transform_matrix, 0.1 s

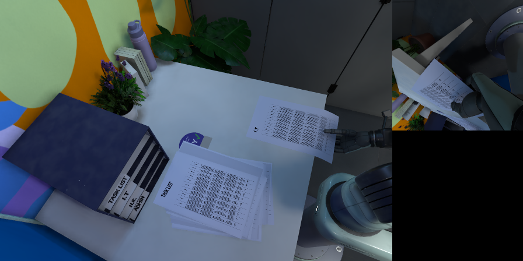R 129 -261 750, 98 12 14, 14 2 -99, 12, tips 15 33 125, 21 60 125, 4 60 126, -13 61 122, -28 63 109. Camera 326 274 1569, 30 -40 -86, -91 -39 -13
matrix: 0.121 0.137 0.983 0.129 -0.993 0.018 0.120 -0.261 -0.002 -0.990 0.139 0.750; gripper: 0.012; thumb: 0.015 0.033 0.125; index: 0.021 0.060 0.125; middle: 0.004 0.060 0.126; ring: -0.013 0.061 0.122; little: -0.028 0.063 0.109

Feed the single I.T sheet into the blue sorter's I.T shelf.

matrix: 0.121 0.077 0.990 0.128 -0.993 0.006 0.121 -0.260 0.004 -0.997 0.077 0.752; gripper: 0.001; thumb: 0.015 0.039 0.125; index: 0.021 0.055 0.125; middle: 0.004 0.054 0.126; ring: -0.013 0.055 0.121; little: -0.027 0.058 0.109
